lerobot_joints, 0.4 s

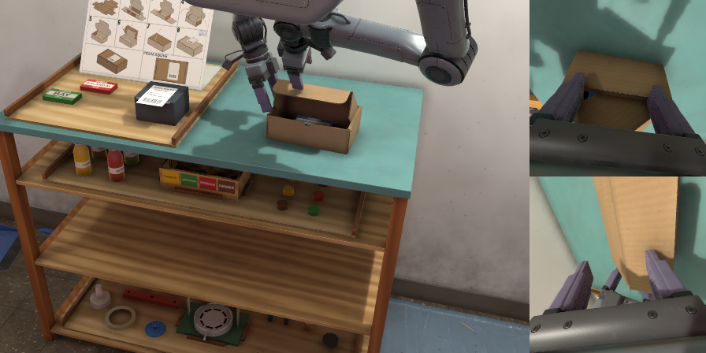R joints 31 16 -81 107 -11 -88 -1, 384 57 203, 56 4 -83, -83 -6 -56, 70. L joints 71 37 -122 90 -29 -3 53, 422 152 84, 3 -36 -93, 100 7 0, 83. Torso joints 715. Base. Camera -1023 -435 860, 77 32 -55, 40 -92 2
{"right_j1.pos": 31.5, "right_j2.pos": 16.1, "right_j3.pos": -81.0, "right_j4.pos": 107.0, "right_j5.pos": -11.3, "right_j6.pos": -88.5, "right_j7.pos": -0.6, "right_grip.pos": 74, "left_j1.pos": 70.9, "left_j2.pos": 36.9, "left_j3.pos": -122.1, "left_j4.pos": 89.9, "left_j5.pos": -28.9, "left_j6.pos": -2.7, "left_j7.pos": 52.8, "left_grip.pos": 88, "t1.pos": 714.9, "forward.pos": 0.0, "left.pos": 0.0, "turn_left.pos": 0.0}

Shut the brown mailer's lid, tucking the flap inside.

{"right_j1.pos": 35.8, "right_j2.pos": 16.2, "right_j3.pos": -89.5, "right_j4.pos": 101.6, "right_j5.pos": -8.8, "right_j6.pos": -82.9, "right_j7.pos": 5.1, "right_grip.pos": 74, "left_j1.pos": 70.0, "left_j2.pos": 36.2, "left_j3.pos": -122.5, "left_j4.pos": 89.4, "left_j5.pos": -28.9, "left_j6.pos": -3.5, "left_j7.pos": 53.0, "left_grip.pos": 89, "t1.pos": 714.2, "forward.pos": 0.1, "left.pos": 0.0, "turn_left.pos": 0.0}
